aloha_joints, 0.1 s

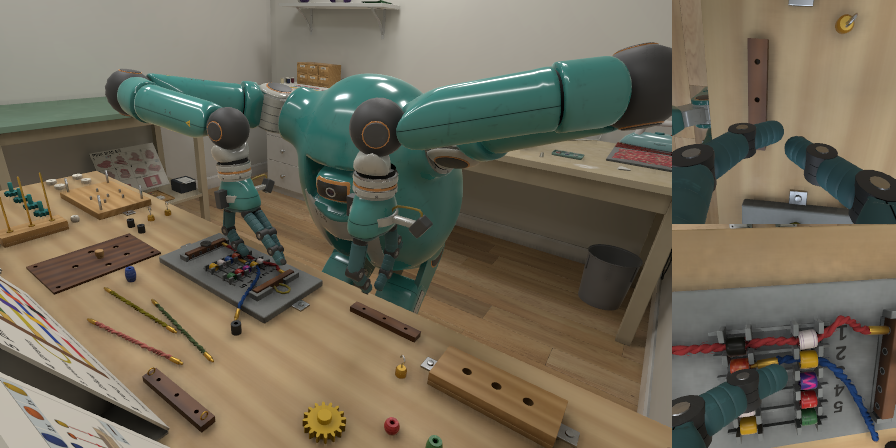R joints 118 56 -78 127 95 -77 8, 381 -35 42, 0 13 -99, 1 99 13, 82, tips 0 -6 139, 12 82 143, -12 103 128. L joints 149 90 -113 131 -69 78 62, 381 243 93, -7 0 -100, 100 0 -7, 48, tips 0 9 145, 12 -9 146, -12 -103 128. Torso joints 355. Base. Camera 851 517 434, -73 -54 -42, -60 80 4
[2.604, 1.579, -1.976, 2.284, -1.196, 1.355, 1.084, 0.38, 0.000, 0.009, 0.145, 0.012, -0.009, 0.146, -0.012, -0.103, 0.128, 2.067, 0.970, -1.367, 2.209, 1.650, -1.341, 0.131, 0.65, 0.000, -0.006, 0.139, 0.012, 0.082, 0.143, -0.012, 0.103, 0.128, 0.355, 0.000, 0.000, 0.000]

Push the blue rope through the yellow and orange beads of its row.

[2.603, 1.578, -1.977, 2.283, -1.197, 1.354, 1.084, 0.38, 0.000, 0.009, 0.145, 0.012, -0.008, 0.146, -0.012, -0.103, 0.128, 2.071, 0.938, -1.367, 2.189, 1.647, -1.344, 0.143, 0.67, 0.000, -0.009, 0.144, 0.012, 0.082, 0.143, -0.012, 0.104, 0.128, 0.356, 0.000, 0.000, 0.000]
